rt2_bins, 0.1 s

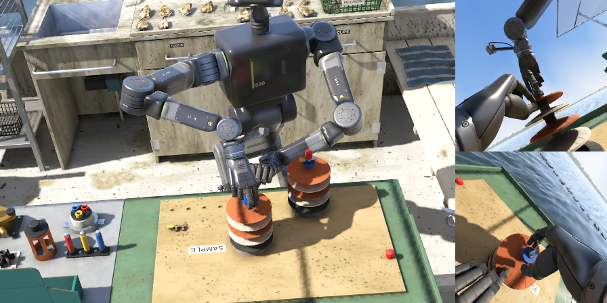R 491 -258 207, 0 -1 -100, 100 -6 0, 46, tips 15 16 124, 24 77 125, 6 77 125, -10 42 64, -22 39 59. L 438 -223 172, 81 -54 -21, -17 12 -98, 0, tips 16 -40 124, 17 -52 125, 7 -45 63, -10 -43 56, -22 -42 51. Base. Camera 1807 -693 1538, -74 22 -64, 34 94 -8

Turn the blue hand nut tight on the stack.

0 128 128 128 128 128 156 131 128 128 128 128 128 128 128 128 128 128 128 128 128 128 128 128 128 128 128 128 128 255 128 128 128 128 128 128 128 128 128 128 128 128 128 128 128 128 128 128
